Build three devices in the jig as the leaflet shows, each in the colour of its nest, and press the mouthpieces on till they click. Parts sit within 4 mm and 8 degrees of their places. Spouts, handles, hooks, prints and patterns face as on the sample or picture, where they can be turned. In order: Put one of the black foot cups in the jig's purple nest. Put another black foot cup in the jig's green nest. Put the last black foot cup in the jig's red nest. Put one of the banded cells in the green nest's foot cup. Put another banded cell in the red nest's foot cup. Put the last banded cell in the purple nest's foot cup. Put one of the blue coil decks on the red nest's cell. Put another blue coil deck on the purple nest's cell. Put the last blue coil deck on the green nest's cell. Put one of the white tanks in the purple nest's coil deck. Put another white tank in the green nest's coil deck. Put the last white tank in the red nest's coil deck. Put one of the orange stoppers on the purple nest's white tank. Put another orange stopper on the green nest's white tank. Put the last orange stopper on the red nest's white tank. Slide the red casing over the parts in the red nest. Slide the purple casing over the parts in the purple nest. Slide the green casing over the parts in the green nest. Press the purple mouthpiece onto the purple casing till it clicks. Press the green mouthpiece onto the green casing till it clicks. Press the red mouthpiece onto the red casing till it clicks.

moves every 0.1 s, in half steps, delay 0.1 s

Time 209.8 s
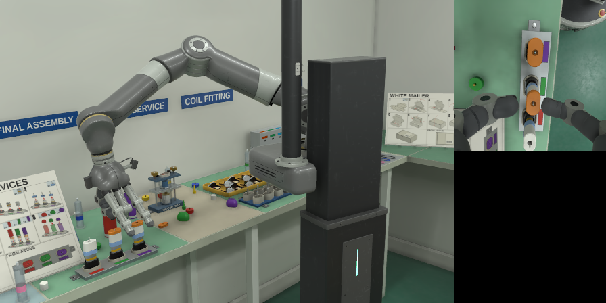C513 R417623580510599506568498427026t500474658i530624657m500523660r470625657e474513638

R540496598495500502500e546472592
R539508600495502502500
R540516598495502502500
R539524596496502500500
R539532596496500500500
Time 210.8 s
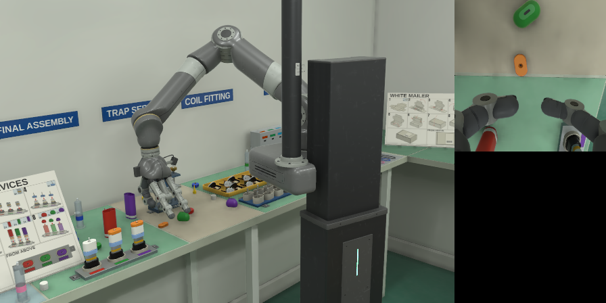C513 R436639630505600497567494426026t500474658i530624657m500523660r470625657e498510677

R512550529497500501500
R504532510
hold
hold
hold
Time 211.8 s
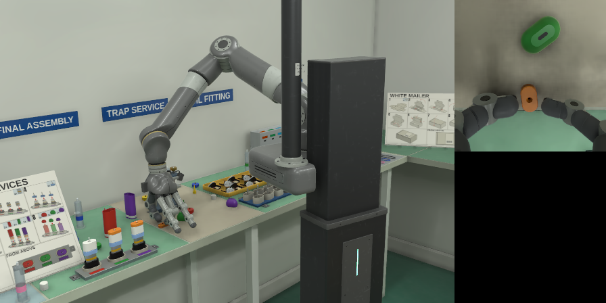C513 R438653634504600496567494426026t500474658i530624657m500523660r470625657e495518680

hold
hold
hold
Rt500504500m500496500
R500500500t500505500
Rt500505500m500496500
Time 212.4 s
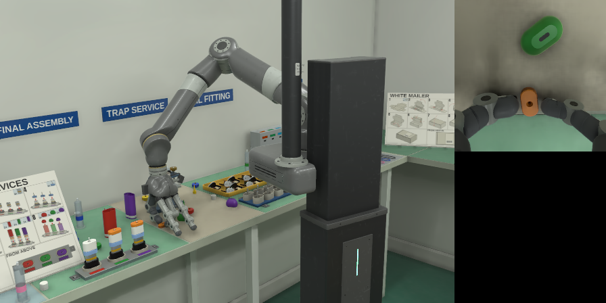C513 R438654634504600496567494426021t500476658i530624657m500521660r470625657e495518680

Rt500504500m500496500
Rt500503500m500496500
Rt500503500m500496500
Rt500500499m500498499
Rt500501498i500497502m500496498r500497503
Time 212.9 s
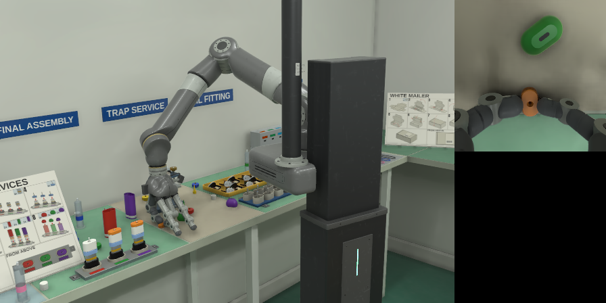C513 R438653634504600496567494426015t500479658i530624657m500518660r470625657e495518680

R500498500i500495504r500495505
R500482500t500503499i500494505m500495499r500494505
R499462493i500492506m500496499r500494505
R495444470502498501500t500504499i500492506m500495498r500496503
R488436445t500505498i500492506m500494497r500497502e499468476
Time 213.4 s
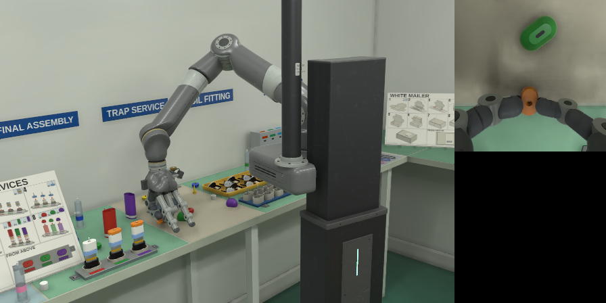C513 R438646631504600496568495427013t500479658i530615665m500516660r470615665e496513678

R483434426i500492505m500493497r500498502
R479438418500500500500t500506497i500492505m500492496r500498501
R478442411i500492505m500491496r500499501
R477444408i500492505r500497502
R472450409500500500500i500492504r500495503
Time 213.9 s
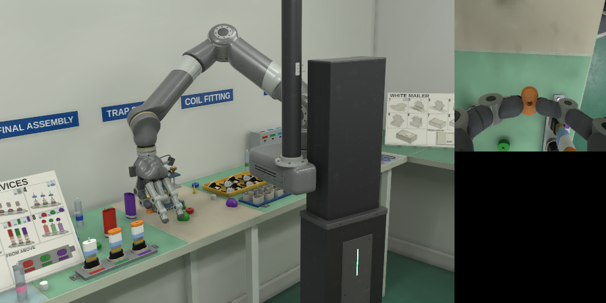C513 R433631611504600497568495427013t500480658i530605671m500516660r470611668e493507669

R468454409502500501500
R462460407
R455466408499500502500i500496502r500496502e461514443
R448476412e456524439
R440484415r500496502e453528431
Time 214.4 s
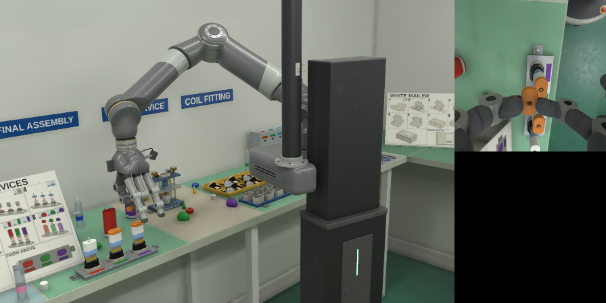C513 R421619584503600497568496427013t500480658i530596676m500516660r470603673e481508649

R435492415501500503500r500496502e453534425
R430498417e455542421
R430506422r500496502e457550420
R434514428501498503500
R450528447
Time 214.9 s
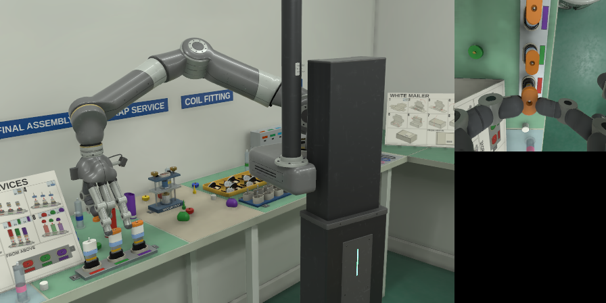C513 R404619563503600498568497427013t500480658i530595677m500516660r470599675e471517632

R469536466r500498501
R486524488
R496508498
hold
hold
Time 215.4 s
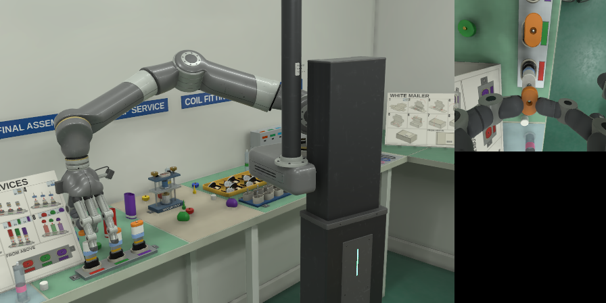C513 R398624557502600499569498427013t500480658i530595677m500516660r470597676e466526621

R504502506
R509504510
R507506509
R505510504
R502514501500502500500
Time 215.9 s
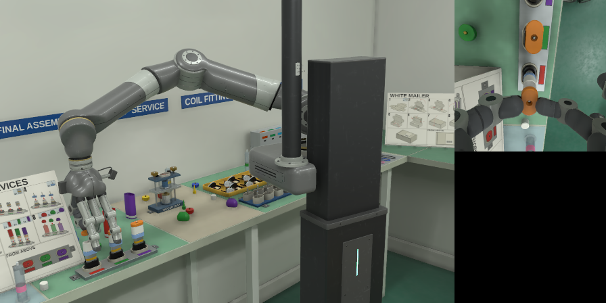C513 R399626558501600498569498427013t500480658i530595677m500516660r470597676e467525623

R500514500
R500514500
R500514500
R500512500
R500516500
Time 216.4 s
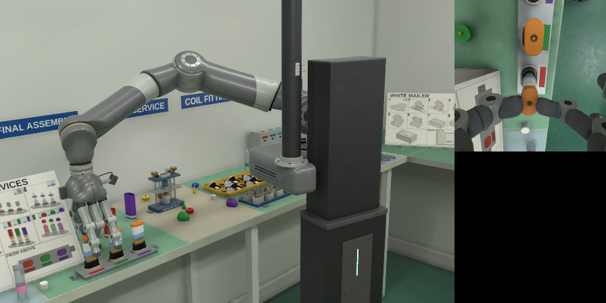C513 R399629558501600498568498427013t500480658i530595677m500517660r470597676e466527623

R500520500
R502520501
R502516501
hold
R502506501
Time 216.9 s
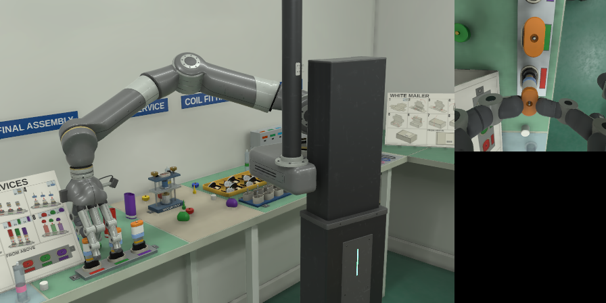C513 R399631558501600498568498427014t500480658i530595677m500517659r470597676e466528623

R502502501
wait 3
Rt500505498m500492496r500499500
Rt500502499m500496498
Rt500499500m500501500r500501500
Rt500498500m500502500r500501500
Rt500496500m500504500
Rt500496500
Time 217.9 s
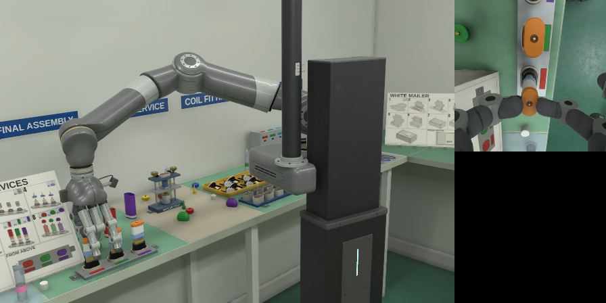C513 R399631558501600498568498427016t500479658i530595677m500518659r470597676e466528623

R500500500m500503500
Rt500499500i500515492r500513492
Ri500519489m500502500r500520487
Ri500519489r500520487
R500498500i500516489r500515489
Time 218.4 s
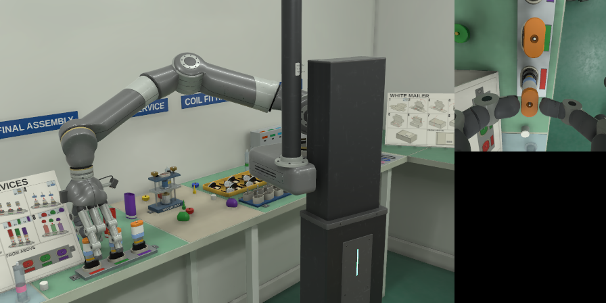C513 R399631558501600498568498427023t500476657i530609669m500522660r470610668e466528623

R500484500i500512491r500510492
R502468501i500508493
R506454502r500504497
R507446503500498500500e511472509
R507450503i500504497r500501499e510476508
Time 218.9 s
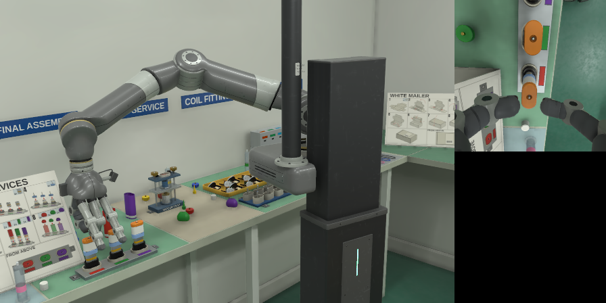C513 R400624558501600498568498427023t500476658i530622660m500522660r470624657e468523624

R506460502e508480506
R504478502i500503498
R502492501r500503497
hold
hold
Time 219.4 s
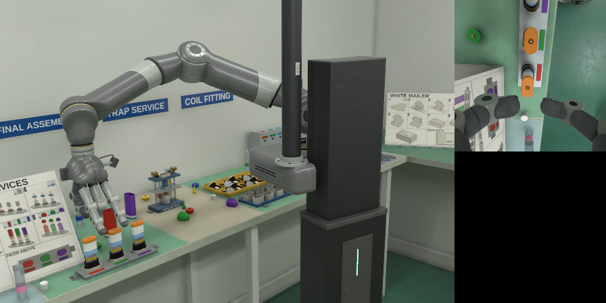C513 R401617559501600498569498427023t500476658i530625657m500522660r470621660e469520625

Rt500499502m500501502
Rt500487512m500513511
Rt500464521m500536520r500504496
Rt500446518m500557517
Rt500445507m500553507r500503497
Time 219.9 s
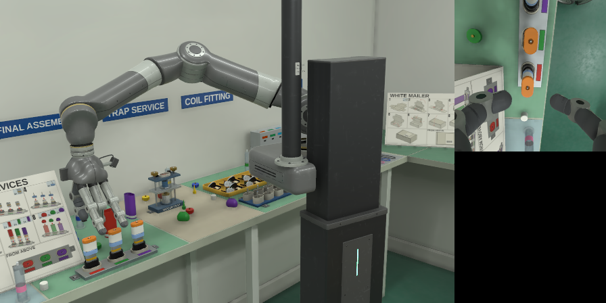C513 R401617559501600498569498427065t500456674i530624658m500545676r470622659e469520625

Rm500535498
Rt500479496m500515497
hold
hold
R502498505t500506500m500493500
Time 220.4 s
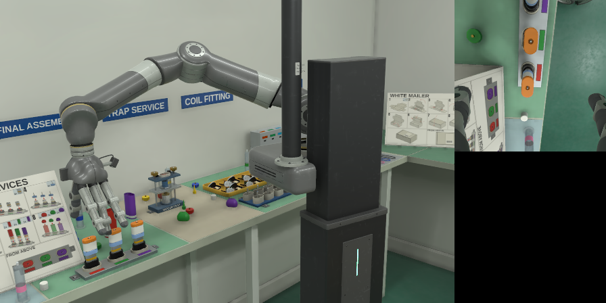C513 R401617559501600498569498427152t500408676i530624658m500591678r470621660e469520625

R504498512t500512500m500488500
R506498518m500488500
R507500520t500509499m500489499
R506500522502498501500t500507500m500489500
R508500523t500507500m500488500
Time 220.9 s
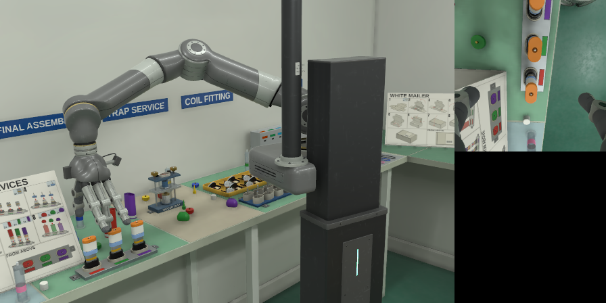C513 R402617563501600499569498428127t500422676i530624658m500573678r470621660e470518629

R508500527t500507500m500488500
R509498532t500507499m500488500
R508500533t500507499m500488500
R507500535500498500500t500508499m500488500
R509500536t500509500m500488500
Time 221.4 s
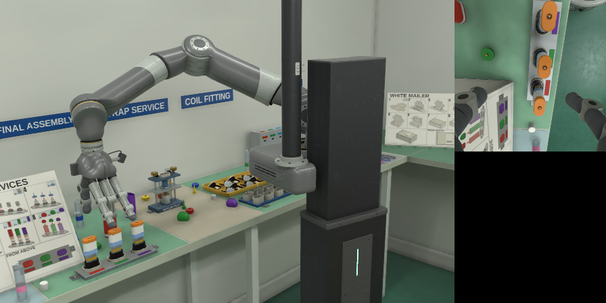C513 R404617572501600499570499428099t500432676i530624658m500555678r470621660e473515635

R509498536t500509500m500488500
R506500537t500510500m500488500
R506502537500498500500t500510500m500488500
R505500536t500510500m500488500
R505500536t500510500m500488500
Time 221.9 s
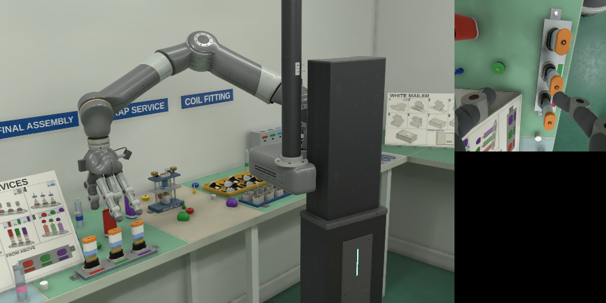C513 R406617581501600499571499429072t500443676i530624658m500539678r470621660e475512641

R504500538t500511500m500495500e508500527
R502500538500498500500t500512500m500495500
R502500538t500512500m500498500
R500500537t500512500
R498502536t500508500
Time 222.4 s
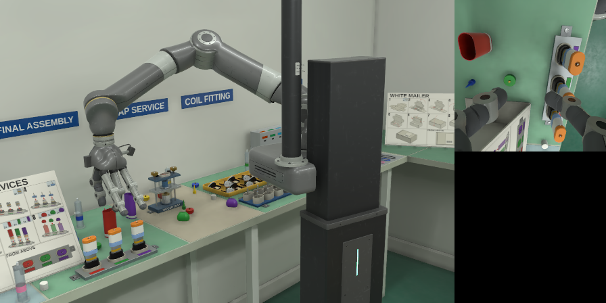C513 R407617592500600499571499430046t500460676i530624658m500530678r470621660e479511649

R496502537502498501500t500508498i500499500m500485496r500502498
R494502536t500503500i500501499m500499500r500504497
R494502536t500507499i500501499m500491498r500503497
R492502536t500503501m500507502r500504496
R488502534i500504496
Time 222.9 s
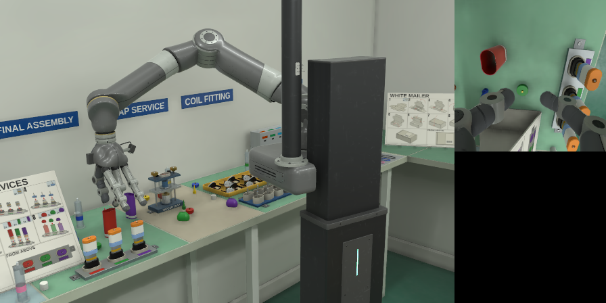C513 R405617601500600500572500431031t500468675i530621660m500522677r470623658e481511653

R486504535500498500500i500504496
R486504535
R486504533i500503497
R485506531502498501500
R485508531e497514512
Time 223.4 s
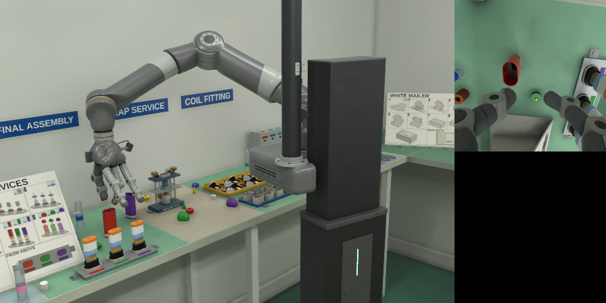C513 R401619611500600500573500432036t500469676i530621661m500528678r470625657e481513656

R488510530i500503497
R489514528
R492514520
R495516513500498500500i500503497
R496518509
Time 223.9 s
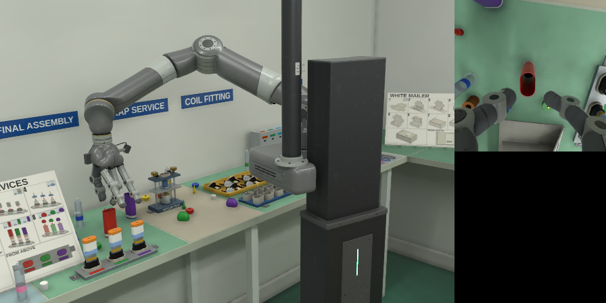C513 R398622617500600500573500432036t500469676i530619662m500528678r470625657e480516659

R498518504i500503497
R500514500i500506494
hold
R500502500
hold
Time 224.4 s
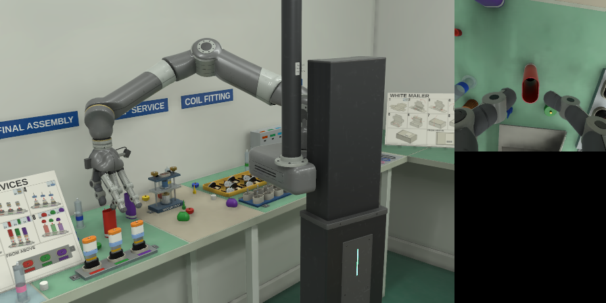C513 R398626618500600500574500433036t500469676i530619662m500528678r470625657e479518659

hold
R502514501500498500500i500506495
R504528502500494500500i500503497
R502540501i500503497
R502542501i500503497
R502536501
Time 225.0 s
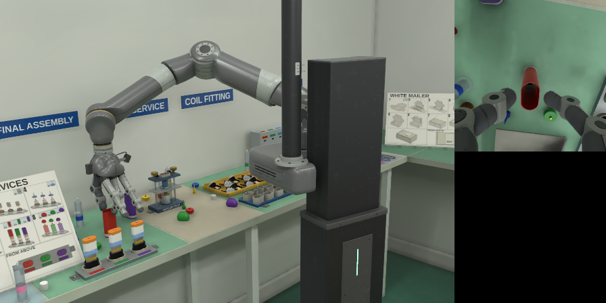C513 R398633618500600500576500435036t500469676i530622659m500528678r470625657e477522659

R500526500
R500512500
hold
hold
R500500500t500505500m500496500
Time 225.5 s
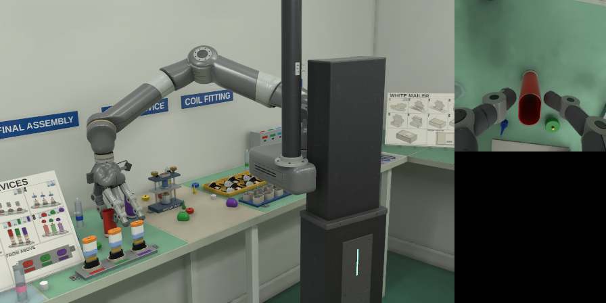C513 R398637618500600500576500434036t500469676i530624657m500528678r470625657e477524659

Rt500513500m500488500
Rm500488500
Rt500504499m500494498r500499501
Rt500514493i500495504m500476489r500495504
Rt500528486i500493506m500457475r500493506
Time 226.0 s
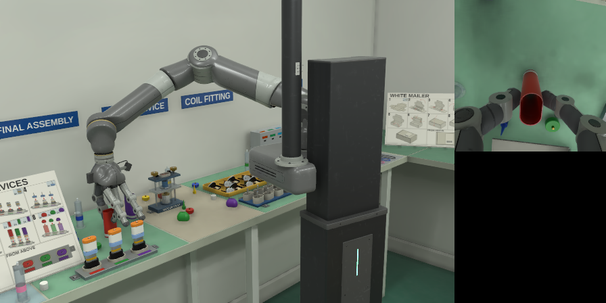C513 R398637618500600500576500434022t500476677i530624657m500522679r470624657e477524659

R502496501t500537479i500493506m500448465r500492506
R501480498t500535481i500492506r500492506
R500464494t500535481i500492506m500447466r500492506
R499450471500502500500i500492506r500492505e505480489
R501442444500504500500i500492505r500492505
